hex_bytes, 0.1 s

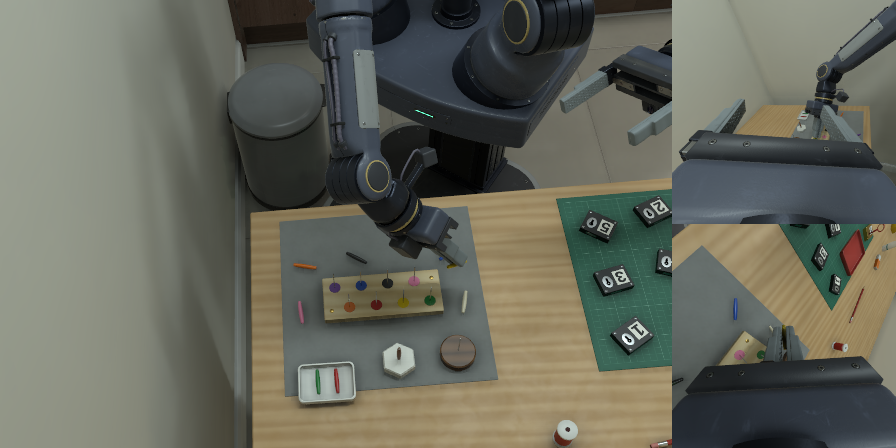R 121 1063 595, 62 77 -12, 61 -58 -53, 6. L 293 815 652, -83 7 -56, -49 40 77, 110. Camera 1159, -5 85 53, 100 5 0

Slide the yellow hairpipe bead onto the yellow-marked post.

7B37B77C97DD7545F3F21800800800800800800000
